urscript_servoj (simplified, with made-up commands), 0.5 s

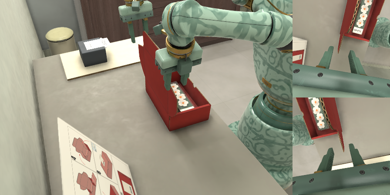R joints 129 7 -114 28 -93 122 -111, 687 -154 230, -4 18 -98, 100 -1 -4, 40. L joints 131 5 -124 24 -85 124 -115, 686 158 243, -4 -17 -98, -100 -2 5, 40. Torso joints 172. Base. Camera 952 689 703, -24 -72 -66, -94 34 -3
right: servoj([2.2462, 0.1302, -1.9828, 0.4912, -1.6300, 2.1254, -1.9375])
right: rq_move(163)
left: servoj([2.2854, 0.0886, -2.1618, 0.4204, -1.4819, 2.1591, -2.0067])
left: rq_move(162)
set_torso([0.172])
set_base([0.000, 0.000, 0.0000])

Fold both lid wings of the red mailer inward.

right: servoj([2.2033, 0.1951, -1.9318, 0.6536, -1.6161, 1.9791, -1.7805])
right: rq_move(255)
left: servoj([2.2477, 0.1829, -2.0856, 0.6572, -1.4519, 1.9327, -1.7833])
left: rq_move(255)
set_base([0.000, 0.000, -0.0001])
